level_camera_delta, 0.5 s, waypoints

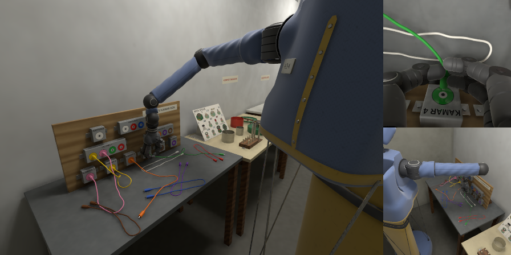R -252 554 1082, -9 99 8, -64 0 -77, 0, tips 0 -14 160, 15 3 159, -15 11 160. Base. Camera 610, 0 31 95, 100 0 0

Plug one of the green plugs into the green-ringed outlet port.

R494498506501501502500t500514491i500493495m500486495 B500500500
